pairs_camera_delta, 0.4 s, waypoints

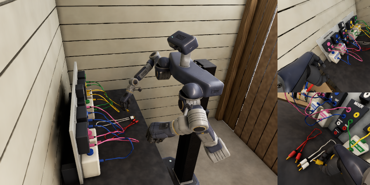R -104 140 1622, 5 92 38, -72 30 -62, 8, tips 14 34 124, 24 58 126, 7 56 125, -10 43 56, -22 42 51. L 67 204 854, -20 72 67, 95 31 -5, 12, tips 15 -28 124, 16 -66 125, 6 -44 75, -10 -40 66, -21 -39 59. Base. Camera 1014, 2 -86 -51

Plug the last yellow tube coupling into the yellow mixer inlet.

R: position x=-12 y=-8 z=-14 rotation rx=+0.2 ry=+3.0 rz=+1.1 grip=-8 thumb thumb_x=+3 thumb_y=+23 thumb_z=-8 index index_x=-3 index_y=-13 index_z=-5 middle middle_x=-1 middle_y=-10 middle_z=-5 ring ring_x=+0 ring_y=+0 ring_z=+0 little little_x=+1 little_y=-1 little_z=+1 | L: position x=+0 y=+0 z=+0 grip=-1 thumb thumb_x=+0 thumb_y=+0 thumb_z=+0 index index_x=+0 index_y=+0 index_z=+0 middle middle_x=+0 middle_y=+0 middle_z=+0 ring ring_x=+0 ring_y=+0 ring_z=-1 little little_x=+1 little_y=+0 little_z=-1 | base forward=+0 left=+0 turn_left=+0.0
